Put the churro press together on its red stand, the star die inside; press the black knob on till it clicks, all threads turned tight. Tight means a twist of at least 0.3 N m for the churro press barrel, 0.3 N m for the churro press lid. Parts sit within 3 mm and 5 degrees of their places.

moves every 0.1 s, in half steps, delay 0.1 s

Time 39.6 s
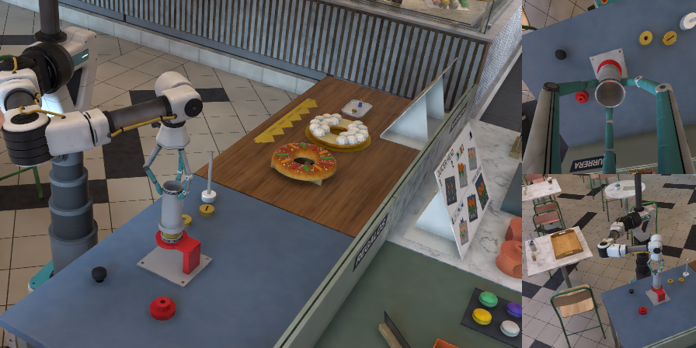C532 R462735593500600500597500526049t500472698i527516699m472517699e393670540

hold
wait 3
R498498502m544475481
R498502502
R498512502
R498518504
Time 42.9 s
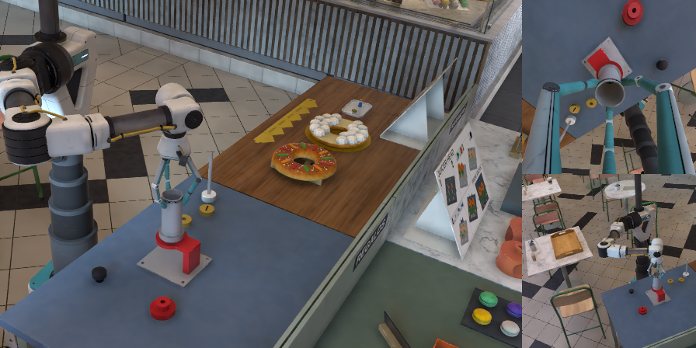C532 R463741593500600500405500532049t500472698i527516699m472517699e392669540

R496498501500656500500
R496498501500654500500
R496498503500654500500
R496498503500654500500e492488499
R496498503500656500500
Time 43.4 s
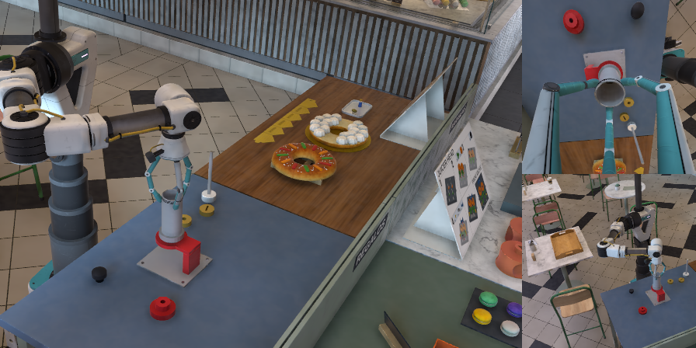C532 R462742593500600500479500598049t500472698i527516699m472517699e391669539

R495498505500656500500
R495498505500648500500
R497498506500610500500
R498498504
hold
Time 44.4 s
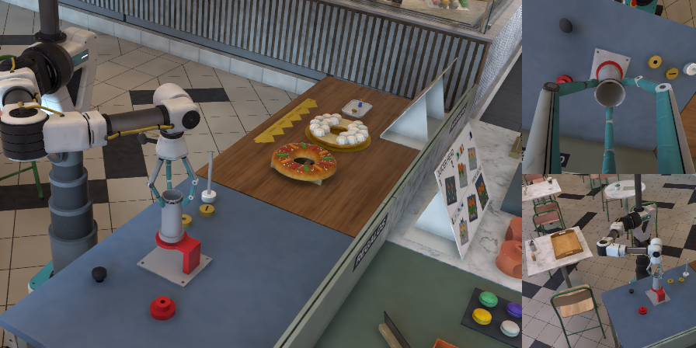C532 R462742593500600500571500571049t500471698i527516699m472517699e391667539

R503496506t500508498i488494497m512493497
Rt500499500i501500500m499500500
R501494504500492500500t500499500i501501500m499501500
R501494504500454500500t500499500i501502500m499501500e498498500
R499496504500408500500t500499500i501502500m499502500
R499496504500372500500t500496500i504502500m496503500
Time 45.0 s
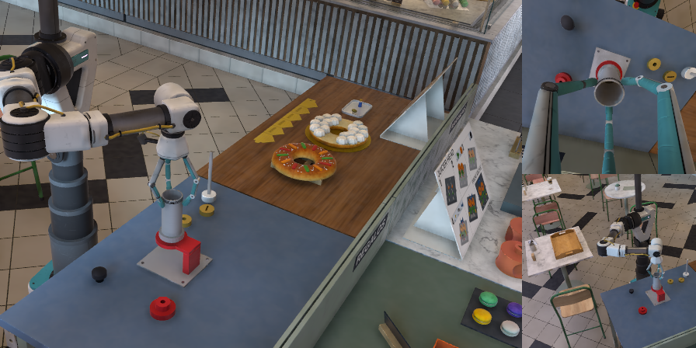C532 R462741593500600500557500582055t500467699i529518699m470518699e392667540

R499498504498354500500t500495500m497502500
R500498502498346500500t500495500m498500500e496506498
R500498502498344500500
R498498502500342500500i501500500
R498498502500344500500t500500501
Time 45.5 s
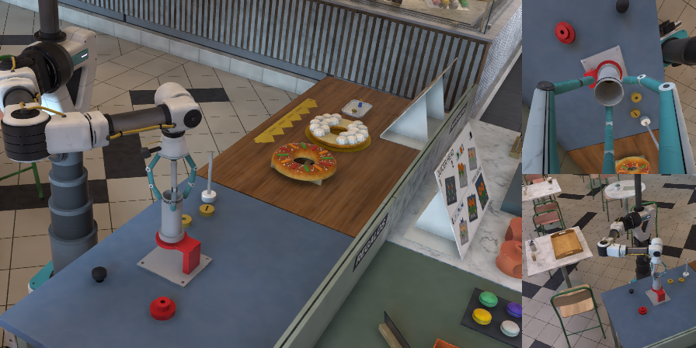C532 R462741594500600500462500592064t500461699i532519699m467519699e392668540

R498498502500344500500e494510497
R500498502500344500500
R499498504500342500500
R499496504500342500500e496506498
R499498504500342500500
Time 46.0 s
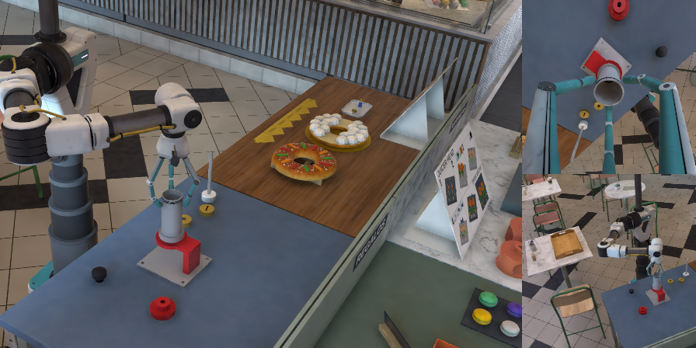C532 R462741593499600500400499503064t500462700i533519699m467519699e392670540

R498498504500342498500
R498498504500342498500
R498498502500342498500e493506495
R498498502500344500500
R500498502500344500500
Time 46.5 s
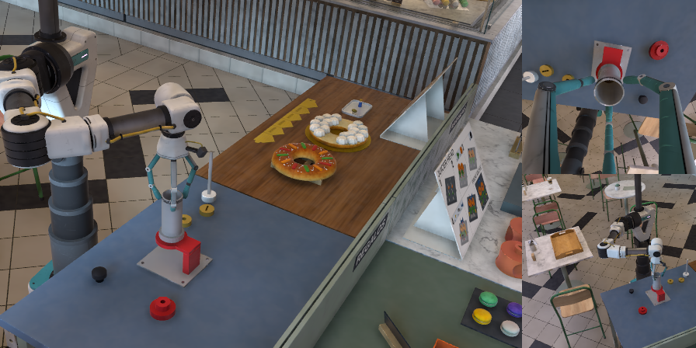C532 R462741593500600500439500421064t500462700i533519699m467519699e392671539

R499496504500344500500
R499496504500342500500e496504498
R498496504500342500500
R498498504500342500500
R498498502500342500500
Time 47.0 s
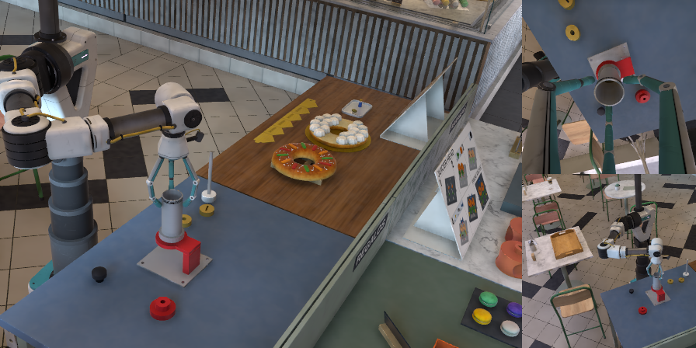C532 R462741594500600500537500407064t500462700i533519699m467519699e392672539

R500498502500342500500e496508498
R500498502500344498500
R500498502500344498500
R499498504500344500500e494500497
R500498502498350500500
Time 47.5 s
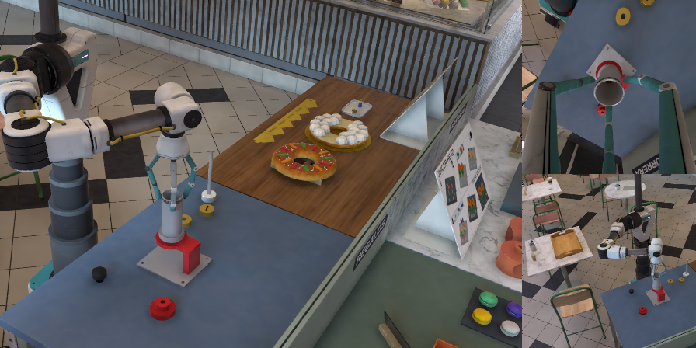C532 R462741593500600500600500496064t500462700i533519699m467519699e392673539

R499498504498388500500
hold
R498498504500472500500
R498498502500490500500
hold
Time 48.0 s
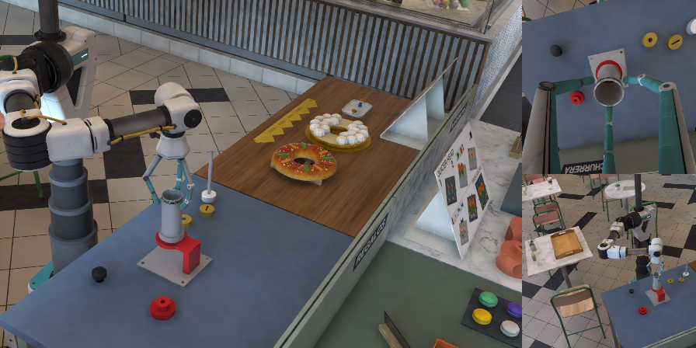C532 R462741593500600500594500534064t500462700i533519699m467519699e392673539

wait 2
Rt500503500i498499500m502499500
R498500504t500505500i496498500m504498500
Rt500505500
R498500504500508500500t500505500i496498500m504498500
R499498504500546500500t500505500i496498500m504498500
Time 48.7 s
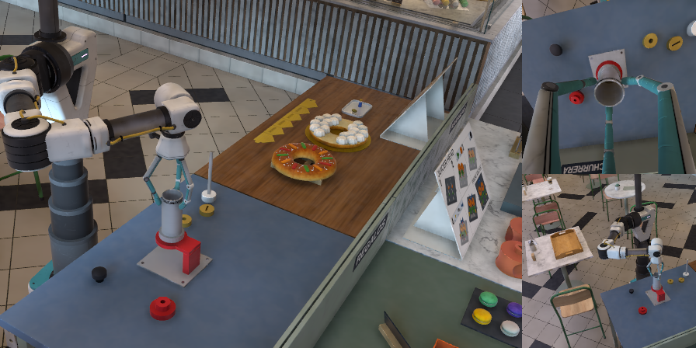C532 R462742593500600500595500532054t500468700i529517699m471517699e392673539

R499498504500592500500t500505500i496498500m504498500
R499498504500628500500t500505499i494497499m505496499
R499498504500646500500t500513496i484491496m515490496e494498497
R499498504500654500500t500520494i474486492m525484492
R500498502500656500500t500521493i473486491m526484491
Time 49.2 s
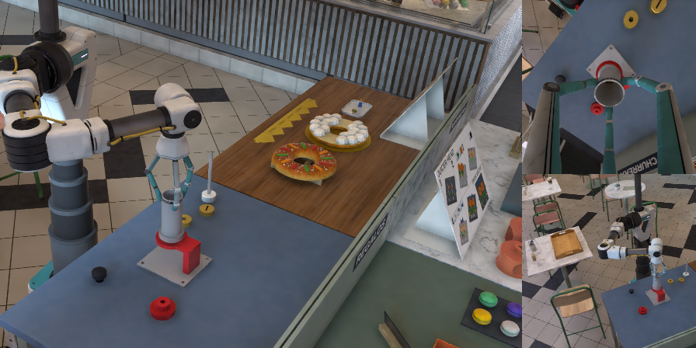C532 R462742594500600500592500460050t500470699i528516699m472517699e392673539

R500498502500658500500t500520494e492492497
R500498502500658500500m525484492
R500496502500658500500
R500496502500658500500t500520495
R500496502500658500500
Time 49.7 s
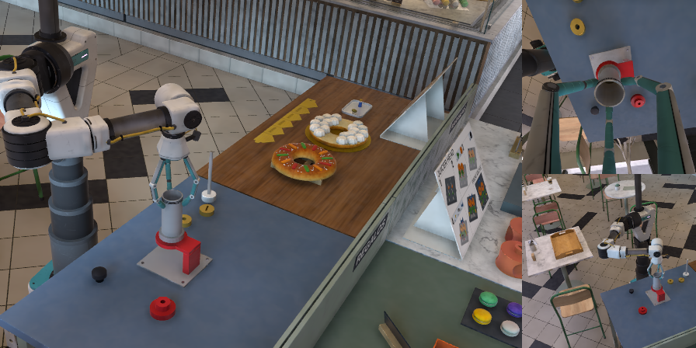C532 R462742594500600500511500401050t500470699i528515699m473516699e392672539

R498498502500658500500e494496497
R498498502500658500500
R498496502500656500500
R498498502500656500500
R498498502500656500500e492494497
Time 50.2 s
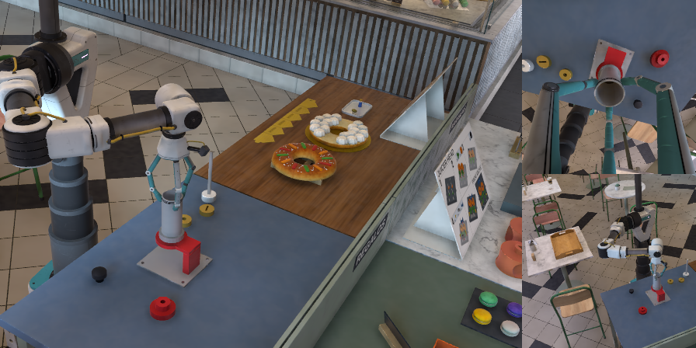C532 R463742594500600500420500440050t500470699i528515699m472516699e392671540

R498498502500658500500
R496496501500658500500i473488492
R496498503500658500500
R496498503500658500500e492492499
R498496504500658500500
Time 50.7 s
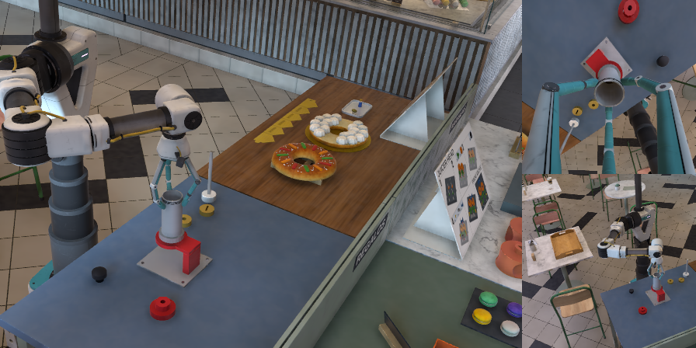C532 R463742593500600500408500539049t500470699i527516699m472516699e392670540

R498496504500658500500
R498496504500656500500
R498496504500656500500
R497496506500656500500e492494497
R497498506500658500500
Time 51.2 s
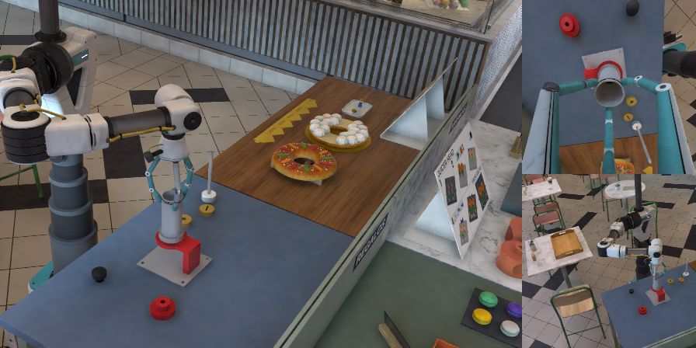C532 R462742593500600500487500599050t500470699i527516699m472516699e392669540

R497496506500658500500
R499498506500650500500
R499496504500612500500t500519495m527486491
R499496504
hold
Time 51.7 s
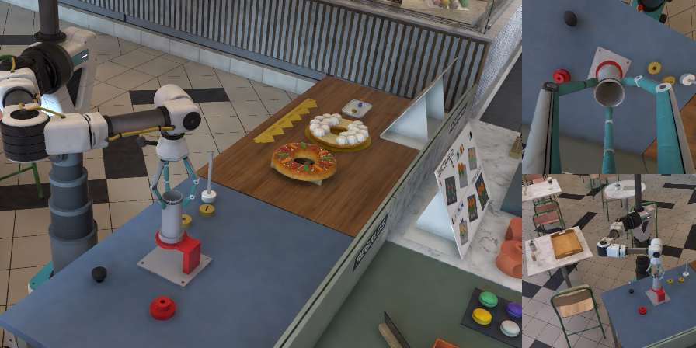C532 R462742593500600500567500574050t500470699i527516699m472516699e392668540

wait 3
Rt500514497i479490494m520489494
R499494504t500505499i493497499m507496499
Rt500499500i501500500m499500500
R499494504498494500500t500499500i501501500m499501500
R499496504498454500500t500499500i501501500m499501500e498498500
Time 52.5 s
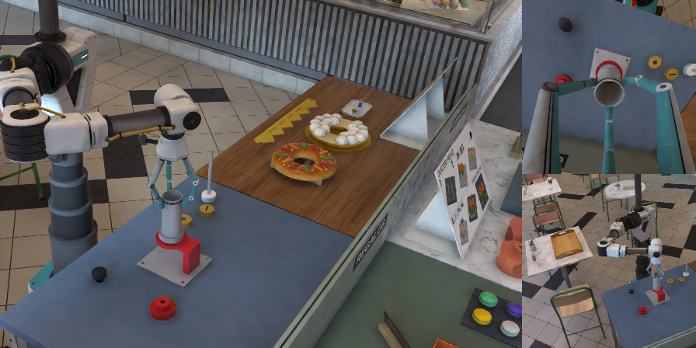C532 R462742593500600500570500572054t500468699i529516699m470517699e392668540

R499496504500410500500t500499500i501501500m499501500
R499498504500372500500t500496500i503502500m497502500
R500498502500354500500t500494500m497502500e494506497
R500498502500346500500i503502500
R498498502498344500500t500498500
